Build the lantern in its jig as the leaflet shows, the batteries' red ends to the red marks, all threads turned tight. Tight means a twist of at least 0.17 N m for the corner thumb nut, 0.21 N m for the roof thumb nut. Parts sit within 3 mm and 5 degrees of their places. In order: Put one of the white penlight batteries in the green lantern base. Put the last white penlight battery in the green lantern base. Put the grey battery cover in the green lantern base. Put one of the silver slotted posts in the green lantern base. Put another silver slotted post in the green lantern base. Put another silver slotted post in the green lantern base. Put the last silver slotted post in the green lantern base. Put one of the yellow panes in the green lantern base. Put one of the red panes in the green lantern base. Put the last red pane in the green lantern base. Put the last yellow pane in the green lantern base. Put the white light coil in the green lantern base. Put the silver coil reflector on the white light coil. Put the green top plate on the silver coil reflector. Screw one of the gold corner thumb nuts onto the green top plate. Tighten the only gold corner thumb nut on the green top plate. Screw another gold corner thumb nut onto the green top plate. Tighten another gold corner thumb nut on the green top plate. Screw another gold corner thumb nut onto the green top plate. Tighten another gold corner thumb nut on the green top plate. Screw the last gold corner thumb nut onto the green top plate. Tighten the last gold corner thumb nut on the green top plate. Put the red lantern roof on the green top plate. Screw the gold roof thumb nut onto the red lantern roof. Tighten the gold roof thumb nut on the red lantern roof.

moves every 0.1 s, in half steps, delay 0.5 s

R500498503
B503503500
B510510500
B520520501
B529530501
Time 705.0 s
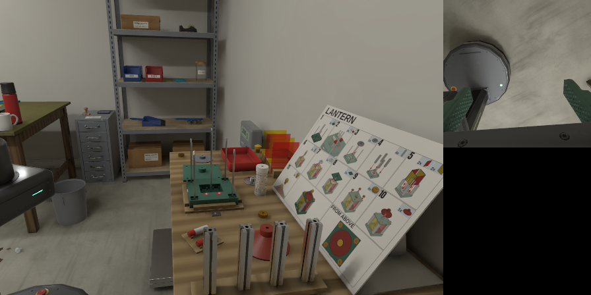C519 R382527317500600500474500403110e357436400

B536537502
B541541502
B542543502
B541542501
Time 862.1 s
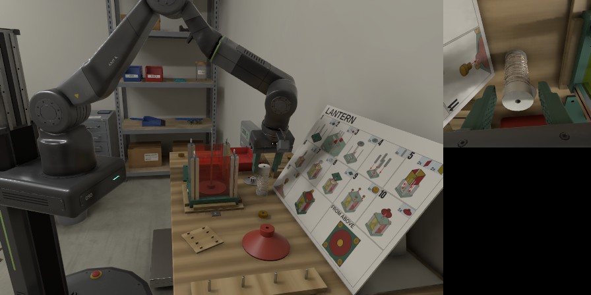C519 R535582443494595531402500482050e469468445

R497472500500500500490
R497444500
R490414499
R482398496
R466390492
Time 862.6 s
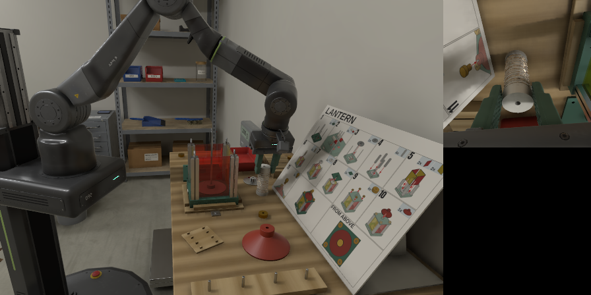C519 R535582442494595531402500482035e469468445

R449394489503500500500
R435402486
R426410483503500503500
R424414483503500503500
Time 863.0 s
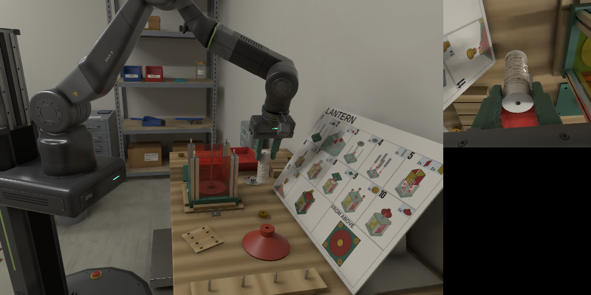C519 R534569442494595531402500482035e464463445

R421416483504500501500
R421418483
R428424485
R442440488501498501500
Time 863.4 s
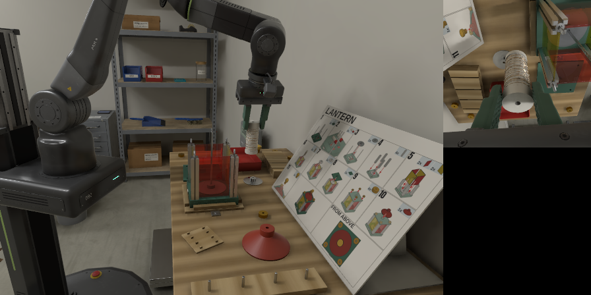C519 R521544439494595532402500482035e443447444

R456458490
R472490494501500501500
R483520497
R493534499
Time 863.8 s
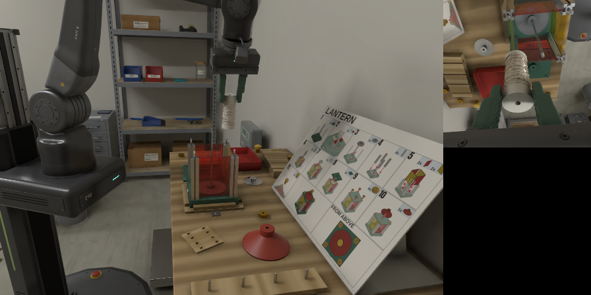C519 R506528436494594534402500483035e429440444

R497532500
R499518501
hold
R497500500
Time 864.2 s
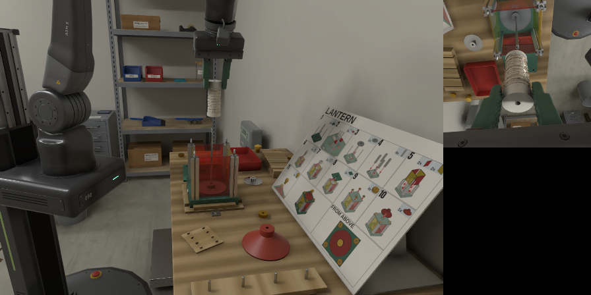C519 R497523434493594535402500482035e419437445

hold
hold
hold
R499508501501500499500
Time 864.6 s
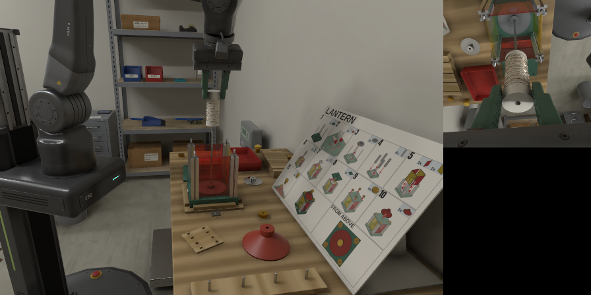C519 R497528434493594535402500482035e420437444

R499516501
R499518499501500499500
R500518497
R499518499
R499516499
R499510499
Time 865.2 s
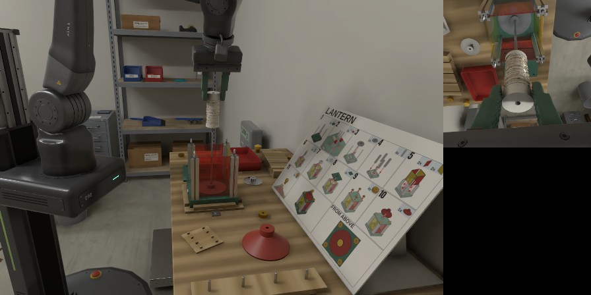C519 R497530434494593535402500482035e421438444

hold
hold
hold
R499520504493500499500
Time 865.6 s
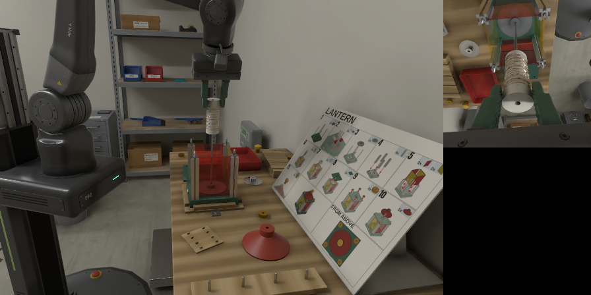C519 R497534434494593536402501482035e422438444

R497546508490500499500
R499570507493500499500
R500588503
R499596501
R499594501
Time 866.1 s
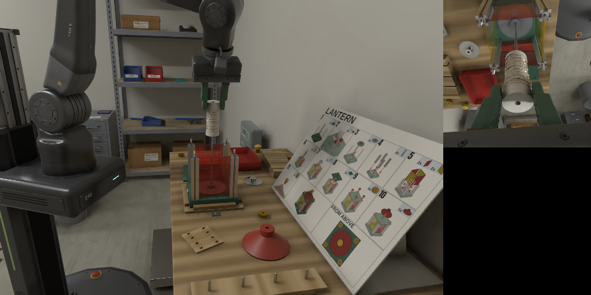C519 R497535434494593536402501482035e423438443

R499584501
R500568500
R500544500
R500524500499500499510
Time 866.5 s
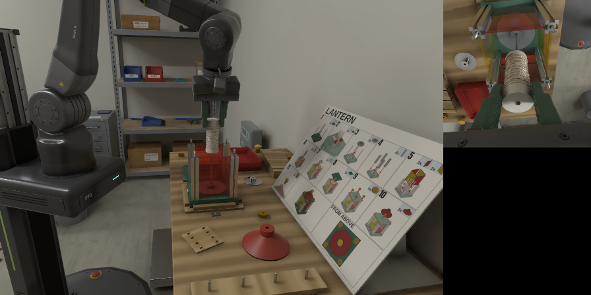C519 R497549435495595532402500482035e429440444

R500510500
R499502501
R497500500
hold
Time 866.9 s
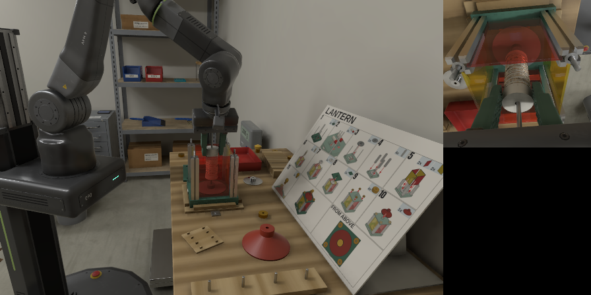C519 R497568435495595532402500482035e440446442

hold
hold
R499498501
hold
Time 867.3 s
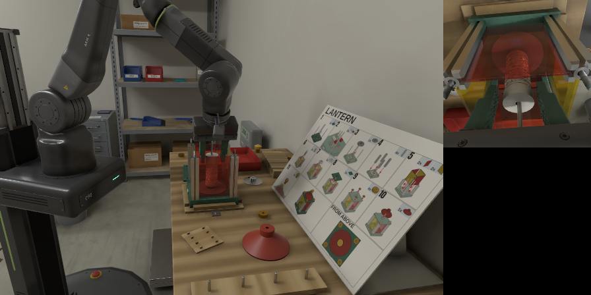C519 R497572435495595531402501482045e442447442

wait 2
R497470500
R497438500
R497408500
R499392501
R506396506500496500500
R513414513499490499489
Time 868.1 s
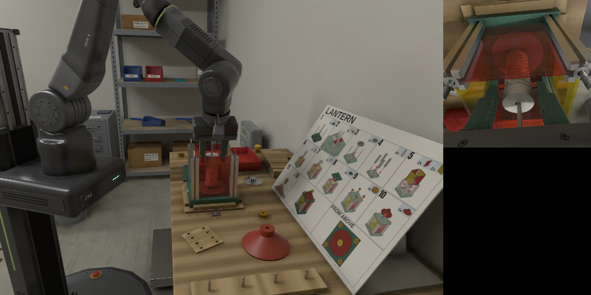C519 R497571435495595531402501482045e442447442

R524446524494482497500
R534482534490474496500
R550524546487466493500
R561556555486460489500
